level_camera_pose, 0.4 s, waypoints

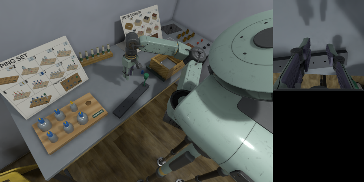R 28 680 655, 0 100 0, 70 0 72, 33. Base. Camera 1610, 9 79 61, 99 -11 0
R507670414500600500570500572033 B500500500

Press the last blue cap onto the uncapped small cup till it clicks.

R532680444500600500570500572033
